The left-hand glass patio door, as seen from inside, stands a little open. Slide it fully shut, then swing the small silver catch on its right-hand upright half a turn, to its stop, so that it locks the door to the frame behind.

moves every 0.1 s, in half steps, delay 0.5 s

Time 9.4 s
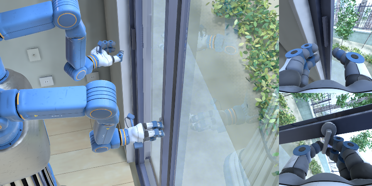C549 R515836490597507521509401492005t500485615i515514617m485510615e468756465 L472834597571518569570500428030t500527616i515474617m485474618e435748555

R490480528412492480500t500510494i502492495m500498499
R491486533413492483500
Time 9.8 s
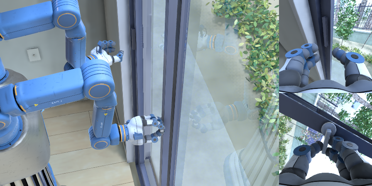C549 R514830491597507521494417556005t500484616i514514618m484510615e465749480 L472834597571517569570500428030t500527616i515474617m485474618e435748555

R491502531429494486500
R493506527442494490500
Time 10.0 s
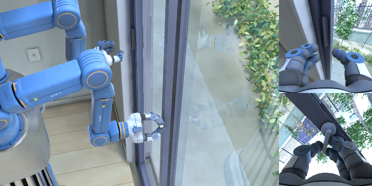C549 R514828493598507521487441580005t500484616i514514618m484510615e462747488 L472834597571517569570500428030t500527616i515474617m485474618e435748555

R493508521456496493500
R495508515470496496500
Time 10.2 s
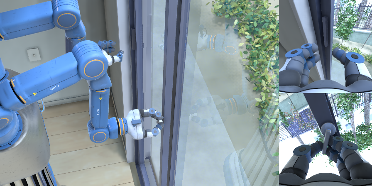C549 R513826496598507521482471594005t500484616i515514617m484510615e458746497 L472834597571517569570500428030t500527616i515474617m485474618e435748555

R494508517482496498500
Rm501500500
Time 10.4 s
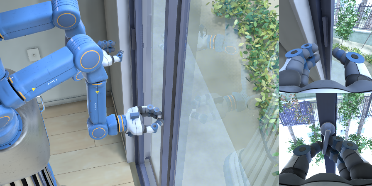C549 R513825498598506521479500598005t500484616i515514617m484510615e453747504 L472834597571517569570500428030t500527616i515474617m485474618e435748555

Rt500511494i503493496m501499499
hold
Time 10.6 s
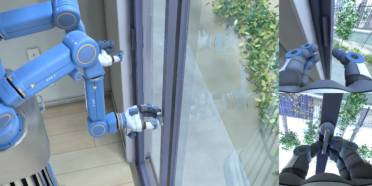C549 R512825500598506521479518596006t500484616i515514617m484510615e451748508 L472834597571517569570500428030t500527616i515474617m485474618e435748555

Ri504493496
Rt500512493
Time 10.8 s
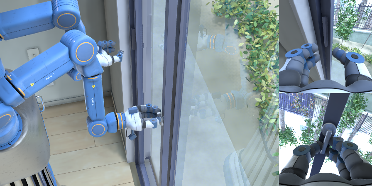C549 R512826500598506521478525594006t500483616i514515618m484509615e449748510 L472834597571517569570500428030t500527616i515474617m485474618e435748555

hold
Rm500499499 L499502504
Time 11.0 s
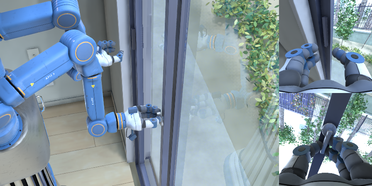C549 R512826500598506521479526594006t500483616i514515618m485508614e449748510 L472834597571517569570500428030t500527616i515474617m485474618e435748555

Ri504492495 L498502506
hold
Ri505492495
Rt500513492m499498499
hold
R497506516505498504500t500507497i502496498m500499500
R497504514517498506500t500500501i500499500m501500500
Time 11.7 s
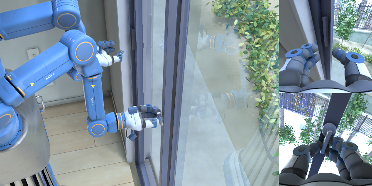C549 R512826500598506521479526594006t500483616i514514617m485508614e449748510 L472834597571517569570500428030t500527616i515474617m485474618e435748555

R498504512525500509500t500499500i500501500m500501500
R499502508526500509500t500499499i500503500m500502500
R497502503524500510500t500499499i500504500m500503500
R490502499518500510500t500499499i500504500m500504500
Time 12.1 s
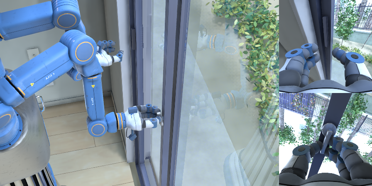C549 R512826500598506521479526594006t500483616i514514617m484508614e449748510 L472834597571517569570500428030t500527616i515474617m485474618e435748555

R474500495508500513500t500493499i500509500m500511502
R455494491500500519500t500493499i501508500m500512503
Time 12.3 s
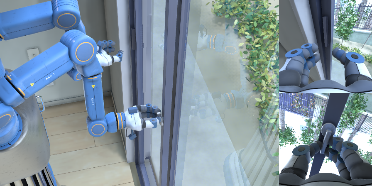C549 R512826500598506521478518596008t500481617i514514617m485508614e450747508 L472834597571517569570500428030t500527616i515474617m485474618e435748555

R443490487496500524500t500496499m500511503
R439490485495500528500
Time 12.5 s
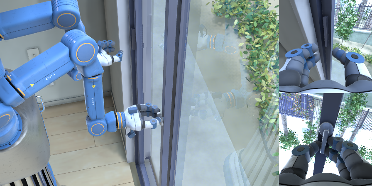C549 R512825500598507521478509597010t500479617i514515617m485509614e452746506 L472835598571517569570500428030t500527616i515474617m485474618e435748555

R447490488495500526500m500505501
R461492491496500518500
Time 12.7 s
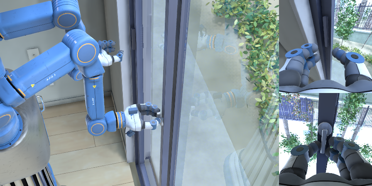C549 R511826500597510521478503598014t500478617i514518617m485511614e451744506 L472835598571518569570500428030t500527616i515474617m485474618e435748555

R477496494499500510500
R490498499
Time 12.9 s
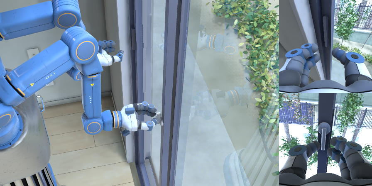C549 R505825499596518521478502598024t500474616i514522617m485518616e450738505 L472835598571517569570500428030t500527616i515474617m485474618e435748555

R498500499499500502500
R500500500
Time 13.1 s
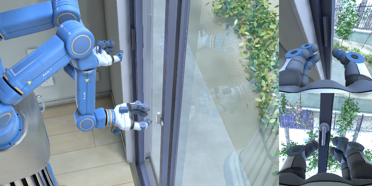C549 R499823497594529521478502598027t500473616i515524617m485522617e447731505 L472835598571517569570500428030t500527616i515474617m485474618e435748555

hold
hold
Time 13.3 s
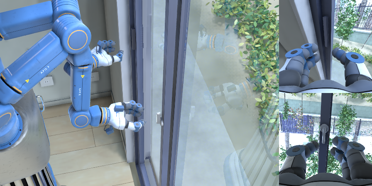C549 R495823497592534520478502597028t500473616i515525617m485524617e446729504 L472835598571517569570500428030t500527616i515474617m485474618e435748555

hold
hold
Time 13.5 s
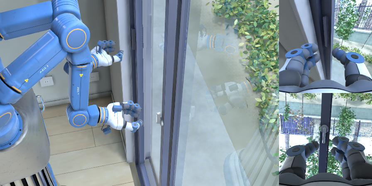C549 R494823496591535520478501598029t500473615i515525617m485524617e446728504 L472835598571517569570500428030t500527616i515474617m485474618e435748555

hold
hold
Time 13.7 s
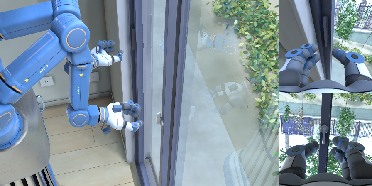C549 R494823496591536520478502598029t500473615i515525617m485524617e446728504 L472835598571517569570500428030t500527616i515474617m485474618e435748555

hold
hold
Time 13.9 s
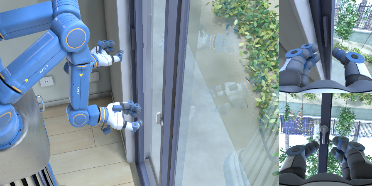C549 R494823496591536520478502597029t500473615i515525617m485524617e446728504 L472835598571517569570500428030t500527616i515474617m485474618e435748555

hold
hold
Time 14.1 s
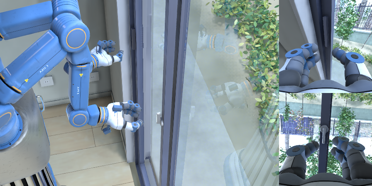C549 R494823496591536520478502597029t500473615i515525617m485524617e446728504 L472835598571517569570500428030t500527616i515474617m485474618e435748555

hold
hold
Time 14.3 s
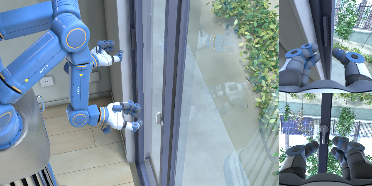C549 R494823496591535520478502597029t500473615i515525617m485524617e446728504 L472835598571517569570500428030t500527616i515474617m485474618e435748555

done
